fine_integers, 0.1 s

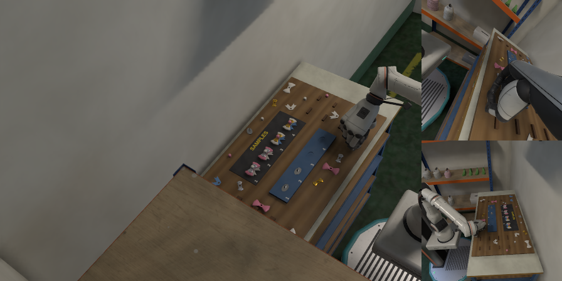R 413 -92 856, 1 6 -100, 17 98 6, 0, tips 25 55 154, 26 77 156, 9 62 95, -14 57 85, -30 58 76. Base. Camera 72 996 2332, 45 -42 -79, -78 -62 -12
41326,-9158,85579,2645,31273,999,0,2450,5546,15357,2644,7704,15586,914,6185,9477,-1381,5747,8466,-3031,5769,7638,0,0,0

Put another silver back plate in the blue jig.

41369,-9165,86534,2642,31270,987,26,2630,6586,14867,2822,6737,15085,914,6185,9076,-1381,5847,8066,-3031,5869,7338,0,4,1
